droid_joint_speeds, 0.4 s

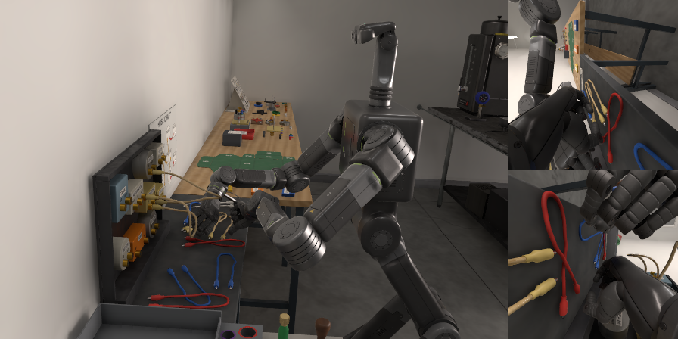R joints 34 19 -39 83 72 -55 -106, 538 -17 869, 66 29 -69, -40 92 0, 10, tips 18 29 107, 17 65 108, 7 43 74, -10 40 66, -21 39 60. L joints 50 33 -83 111 26 -36 -27, 419 -38 876, 70 -15 -70, 21 98 0, 9, tips 18 -29 106, 18 -64 108, 7 -43 74, -10 -40 66, -22 -39 60. Torso joints 351. Base. Camera 326 1339 1513, 2 -96 -29, -100 -3 4

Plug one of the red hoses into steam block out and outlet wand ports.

[-0.02, 0.00, -0.02, 0.06, -0.12, 0.04, 0.14, 0.90, 0.000, 0.000, 0.000, 0.000, 0.000, 0.000, 0.000, 0.000, 0.000, 0.000, 0.000, 0.000, 0.000, 0.000, 0.000, 0.01, 0.11, -0.01, 0.04, 0.05, 0.07, -0.03, 0.90, 0.000, 0.000, 0.000, 0.000, 0.000, 0.000, 0.000, 0.000, 0.000, 0.000, 0.000, 0.000, 0.000, 0.000, 0.000, 0.000, 0.000, 0.000, 0.000]
